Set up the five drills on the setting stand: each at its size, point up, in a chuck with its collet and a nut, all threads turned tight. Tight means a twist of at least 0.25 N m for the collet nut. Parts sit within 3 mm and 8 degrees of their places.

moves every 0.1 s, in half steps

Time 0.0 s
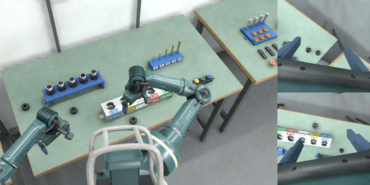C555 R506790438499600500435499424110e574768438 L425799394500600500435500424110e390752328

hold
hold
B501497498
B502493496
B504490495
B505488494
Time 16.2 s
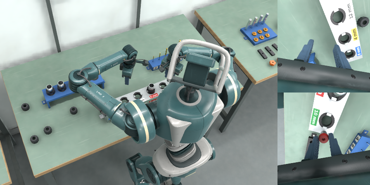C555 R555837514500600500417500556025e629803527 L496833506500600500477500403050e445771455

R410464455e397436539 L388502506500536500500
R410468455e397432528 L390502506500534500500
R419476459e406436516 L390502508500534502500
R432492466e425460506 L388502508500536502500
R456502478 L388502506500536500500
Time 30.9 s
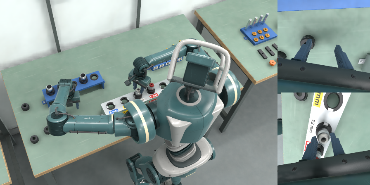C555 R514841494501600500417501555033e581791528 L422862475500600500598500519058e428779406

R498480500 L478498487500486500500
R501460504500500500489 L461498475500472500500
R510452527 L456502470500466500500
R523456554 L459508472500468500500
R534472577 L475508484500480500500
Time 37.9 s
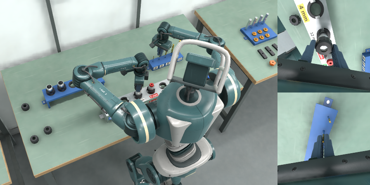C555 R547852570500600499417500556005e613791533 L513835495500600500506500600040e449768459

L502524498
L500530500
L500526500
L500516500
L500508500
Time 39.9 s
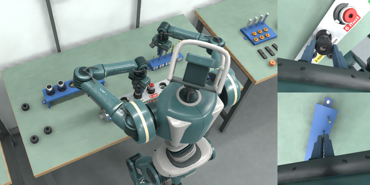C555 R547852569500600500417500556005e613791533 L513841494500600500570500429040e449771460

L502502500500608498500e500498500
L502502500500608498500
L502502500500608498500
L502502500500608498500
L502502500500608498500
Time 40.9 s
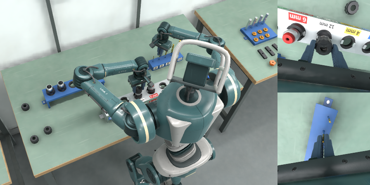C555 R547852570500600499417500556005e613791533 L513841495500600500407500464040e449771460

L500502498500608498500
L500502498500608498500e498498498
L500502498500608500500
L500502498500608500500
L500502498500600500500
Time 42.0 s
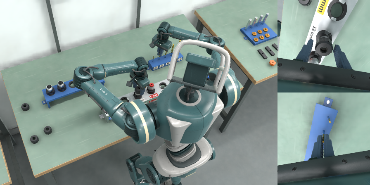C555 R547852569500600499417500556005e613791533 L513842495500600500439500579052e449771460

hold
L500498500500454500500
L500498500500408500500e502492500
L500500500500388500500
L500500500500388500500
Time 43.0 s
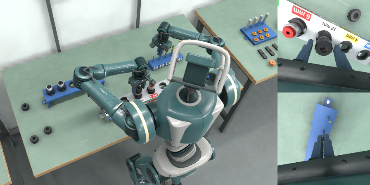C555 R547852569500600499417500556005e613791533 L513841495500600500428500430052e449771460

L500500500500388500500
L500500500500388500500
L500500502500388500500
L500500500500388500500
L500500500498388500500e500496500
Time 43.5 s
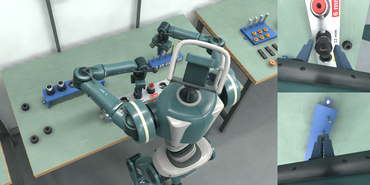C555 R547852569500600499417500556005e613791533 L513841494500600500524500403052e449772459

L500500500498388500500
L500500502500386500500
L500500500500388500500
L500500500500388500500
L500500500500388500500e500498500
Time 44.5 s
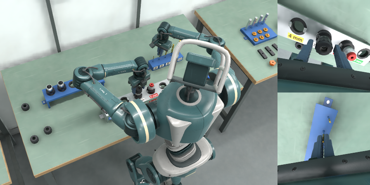C555 R547852570500600499417500556005e613791533 L513841494500600500573500568052e449771459

L500500500500388500500
L500498500500388500500e500498500
L500500500498388500500
L502500500498396500500
L500500500500434500500
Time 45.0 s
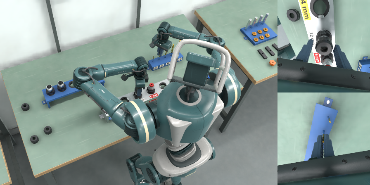C555 R547852570500600499417500556005e613791533 L513841494500600500484500599052e449772459

L500500502500474500500
hold
L500500500500500500480
hold
hold
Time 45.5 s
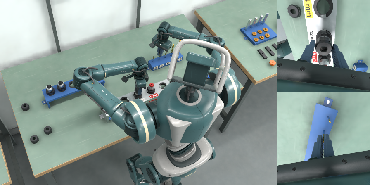C555 R547852570500600499417500556005e613791533 L513841495500600501479500598041e449772459

hold
hold
hold
L500500500500548500500
L500500500500594500500e500494500
L500500500500610500500
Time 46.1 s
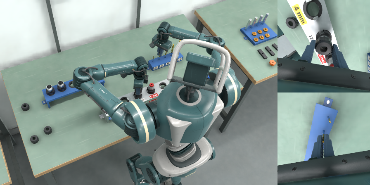C555 R547852570500600499417500556005e613791533 L513841495500600500523500597041e449772459

L500500500500612500500
L500500500500614500500
L500500500502612500500
L500500500502612498500e498494498
L500500500500612498500
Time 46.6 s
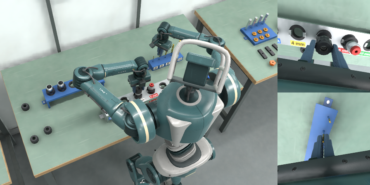C555 R547852569500600499417500556005e613791533 L513841494500600500595500530041e449771459

L500500500500614500500
L502500500500614500500
L502500500500612498500
L500500500500612498500
L500500500500612498500e498496498
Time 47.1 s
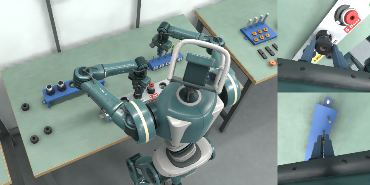C555 R547852570500600499417500556005e613791533 L513841495500600500574500433041e449772460

L500500500500612498500
L502500500500614498500
L502500500500614498500
L500500500500612500500
L500500500500612500500e500494500
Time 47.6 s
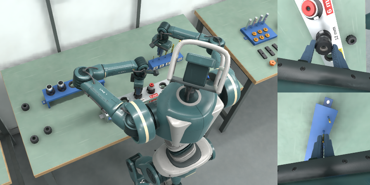C555 R547852570500600499417500556005e613791533 L513841495500600500480500402041e449771459

L500500500500612500500
L500500500500614500500
L500500500500614500500
L500500500500612500500
L500500500500612500500
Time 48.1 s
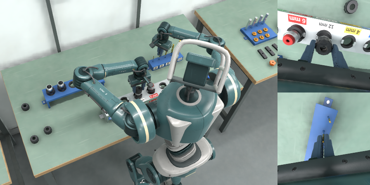C555 R547852570500600499417500556005e613791533 L513841495500600500405500468041e449771460

L500500500500612500500e500494500
L500500500500612500500
L500500500500614500500
L500500500500614498500
L500500500500606498500
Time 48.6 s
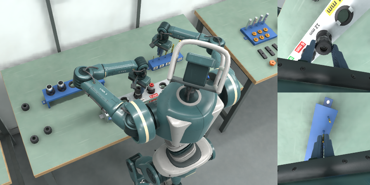C555 R547852570500600499417500556005e613791533 L513841495500600500424500566041e449771460

L500500500500566500500
L500500500500524500511
hold
L500500500
hold
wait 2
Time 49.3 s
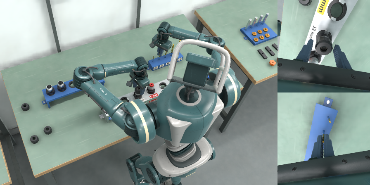C555 R547852569500600499417500556005e613791533 L513841495500600500439500579052e449771460

L500500500500454500500e500492500
L500500500500408500500
L500500500500390500500
L500500500500388500500
L500500500500386500500e502496500
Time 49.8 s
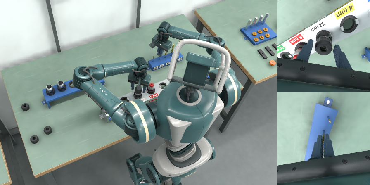C555 R547852570500600499417500556005e613791533 L513841494500600501401500517052e449771459

L500500500498386500500
L500500500498388500500
L500500502500388500500
L500500500500388500500
L500500500500388500500
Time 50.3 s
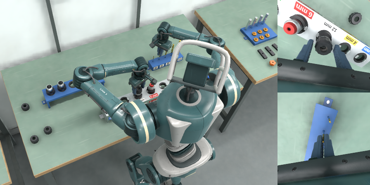C555 R547852569500600499417500556005e613791533 L513841494500600500436500423052e449771459

L500500500500388500500e500498500
L500502500500388500500
L500500500498388500500
L500500500498388500500
L500500502500386500500e500496500
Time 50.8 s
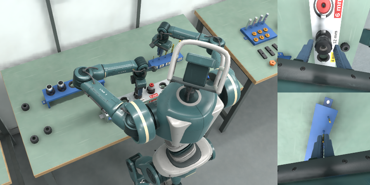C555 R547852569500600499417500556005e613791533 L513841494500600500533500406052e449772459

L500502502500386500500
L500500500500388500500
L500500500500388500500
L500500500500388500500e500498500
L500500500498388500500
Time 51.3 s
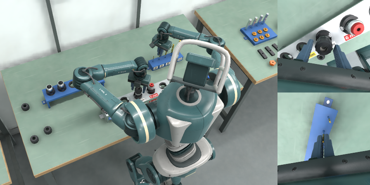C555 R547852570500600499417500556005e613791533 L513841495500600501598500482052e449772459

L502500500498388500500
L500502500500388500500
L500500500500388500500e502498500
L500500500498388500500
L502500500498388500500
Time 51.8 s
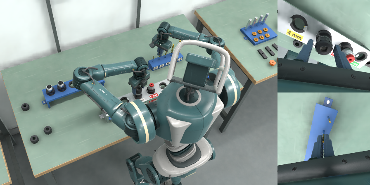C555 R547852569500600500417500556005e613791533 L513841494501600500566499575052e449772459

L500500502500386500500
L500500500500386502500
L500500500498396500500e503496503
L500500500498434500500
hold
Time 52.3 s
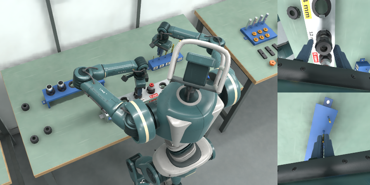C555 R547852570500600499417500556005e613791533 L513841495500600500481500598052e449772459

L500502500500496500500
L500500500500500500480
L500500500
hold
hold
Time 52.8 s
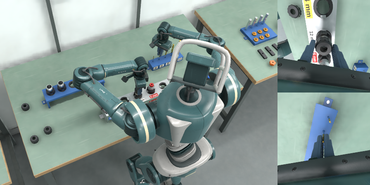C555 R547852570500600499417500556005e613791533 L513841495500600500479500598041e449772459

hold
hold
L500500500500546500500
L500500500500592500500
L500500500500612500500
L500500500502612500500
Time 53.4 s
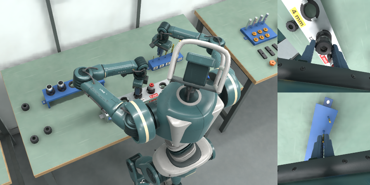C555 R547852570500600499417500556005e613791533 L513841495500600500532500595041e449772459

L500500500502612498500
L500500500500614498500e502494500
L500500500500614500500
L502500500502612500500
L500500500500612498500
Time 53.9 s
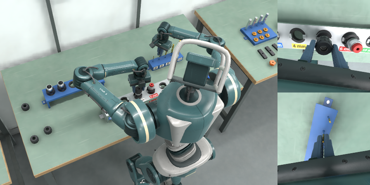C555 R547852570500600499417500556005e613791533 L513841495500600500598500520041e449771460

L500500500500612498500
L500500500500612498500
L502500500500614500500e498496500
L502500500500614500500
L500500500500612498500
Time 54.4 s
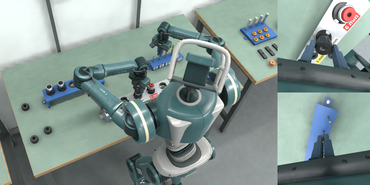C555 R547852570500600499417500556005e613791533 L513841495499600500566501425041e449771460

L500500500500612498500
L500500500500612498500e498498498
L500500500500614500500
L500500500500614500500
L500500500500612500500
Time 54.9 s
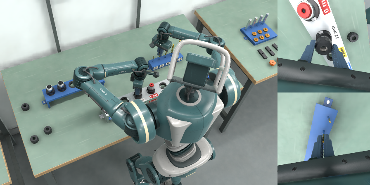C555 R547852570500600499417500556005e613791533 L513841495500600501469501405041e449771460

L500500500500612500500e500496500
L500500500500612500500
L500500500500612500500
L500500500500614500500
L500500500500614500500
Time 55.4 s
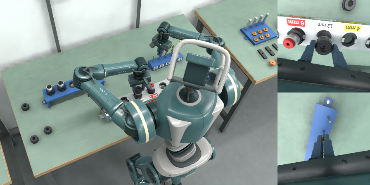C555 R547852570500600499417500556005e613791533 L513841495500600501402500478041e449771460

L500500500500612500500e500494500
L500500500500612500500
L500500500500614500500
L500500500500606500500
L500500500500566500500
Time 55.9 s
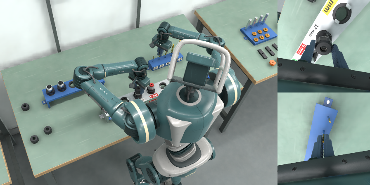C555 R547852570500600499417500556005e613791533 L513841495500600500431500572041e449771460

L500500500500524500511
hold
hold
hold
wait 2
L500500500500454500500
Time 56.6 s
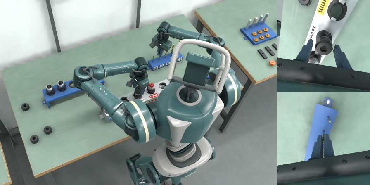C555 R547852570500600499417500556005e613791533 L513841494500600500439500579052e449771460

L500500500500408500500e502494500
L500500500500390500500
L500500502500388500500
L500500500498388500500
L500502500498388500500
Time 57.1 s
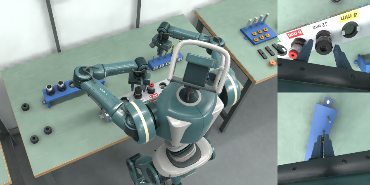C555 R547852569500600499417500556005e613791533 L513841494500600500400500496052e449771460

L500500500500386500500
L500500502500386500500e500494500
L500500500500388500500
L500500500500388500500
L500502500500388500500
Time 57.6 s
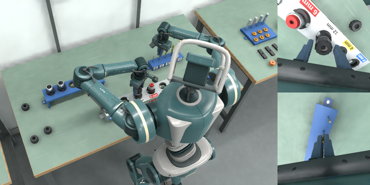C555 R547852570500600499417500556005e613791533 L513841494500600500453500412052e449771460

L500500502500388500500
L502500500498388500500
L500500500498388500500e500498500
L500500500500388500500
L500500500500386500500
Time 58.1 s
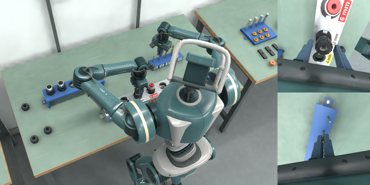C555 R547852570500600499417500556005e613791533 L513841495500600500552500415052e449771460

L500500500500386500500
L500500500500388500500e502498500
L500500500500388500500
L500500500498388500500
L500500502498388500500
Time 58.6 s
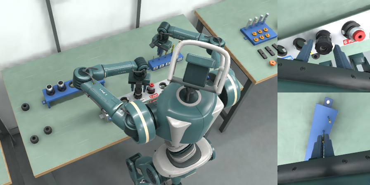C555 R547852569500600499417500556005e613792533 L513841494500600500600500502052e449772459

L500502500500388500500
L500500500500388500500e500496500
L500500500498388500500
L502500500498388500500
L502502500498386500500
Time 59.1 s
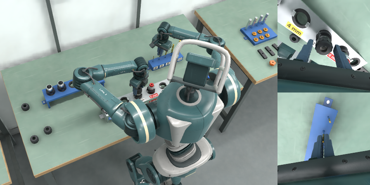C555 R547852569500600499417500556005e613791533 L513841494501600500549499587052e449772459

L500500500500386502500
L498500502500396502500e503496503
L500500500500434500500
hold
hold
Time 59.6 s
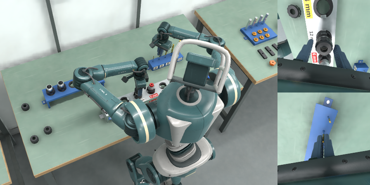C555 R547852570500600499417500556005e613791533 L513841494500600501479499598052e449772459

L500500502500500500480
hold
hold
L500500500
hold
hold
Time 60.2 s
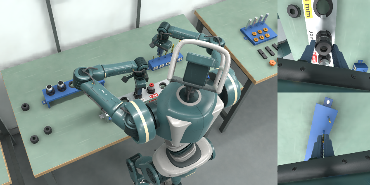C555 R547852570500600499417500556005e613791533 L513841495500600501479499598041e449772459

L500500500500548500500
L500500500500594500500
L500500500500610500500
L500500500500612500500
L500500500500612500500e500494500
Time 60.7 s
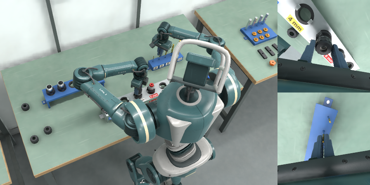C555 R547852570500600499417500556005e613791533 L513842495500600500551500586041e449773459

L500500500500612500500
L500500500500612500500
L500500500500614500500
L500500500502614500500
L500500500502612498500e498494498
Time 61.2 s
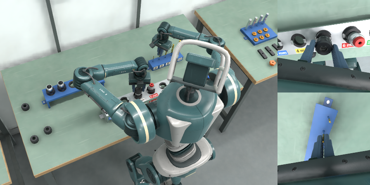C555 R547852570500600499417500556005e613791533 L513842495500600500600500499041e449772460

L500500500500612498500
L500500500500614500500
L502500500500614500500
L500500500500612498500
L500500500500612498500e502494500
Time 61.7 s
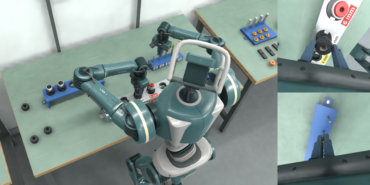C555 R547852570500600499417500556005e613791533 L513842495500600500550500413041e449772460

L500500500500612498500
L502500500500612500500
L500500500500612500500
L500500500500614498500
L500500500500614498500
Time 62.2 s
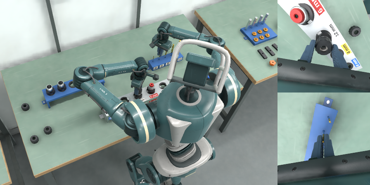C555 R547852570500600499417500556005e613791533 L513842495500600500450500413041e449771460

L500500500500612500500e500494500
L502500500500612500500
L500500500500612500500
L500500500500614498500
L500500500500614498500
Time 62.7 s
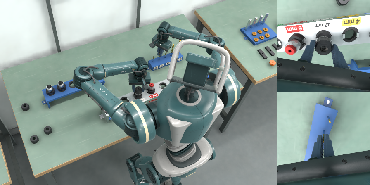C555 R547852570500600499417500556005e613791533 L513842495500600500400500499041e449771460

L500500500500612500500e500492500
L502500500500612500500
L500500500500606500500
L500500500500566500500
L500500500500524498511
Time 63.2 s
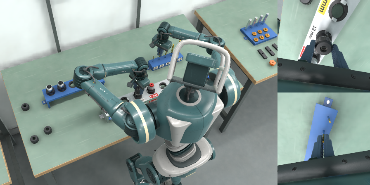C555 R547852570500600499417500556005e613791533 L513842495500600500437499578041e449770460

hold
hold
hold
hold
hold
L500500500500456500500
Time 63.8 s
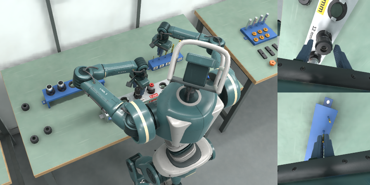C555 R547852569500600499417500556005e613791533 L513842495500600501436500577052e449771459

L500500500500410500500
L500500500498392500500e500498500
L500500500498392500500
L500500500500392502500
L500502500500392500500
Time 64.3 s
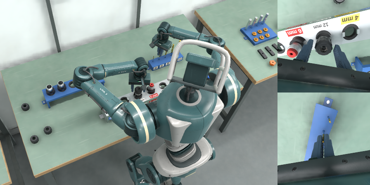C555 R547852569500600499417500556005e613791533 L513842494500600501401500489052e449771460

L500500500500392500500
L500500500498390500500e500494500
L502500500498392500500
L500500502500392500500
L500500502500392500500
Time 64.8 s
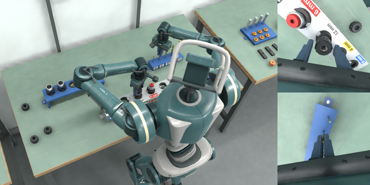C555 R547852569500600499417500556005e613791533 L513842495500600500456500410052e449771460

L500500500500398500500
L500500500500436500500
L500500500500476500500
hold
L500500500500500500480
